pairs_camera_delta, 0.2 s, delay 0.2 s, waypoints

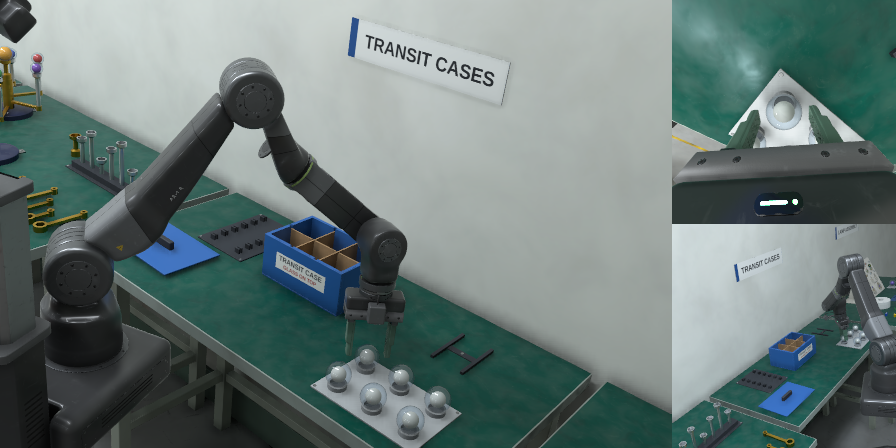R 63 245 1520, -11 94 34, 99 8 10, 65. Base. Camera 1729, 11 -89 -44

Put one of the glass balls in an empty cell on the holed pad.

position x=+0 y=+4 z=+2 rotation rx=+0.1 ry=-0.3 rz=-0.3 | base forward=+0 left=+0 turn_left=+0.0
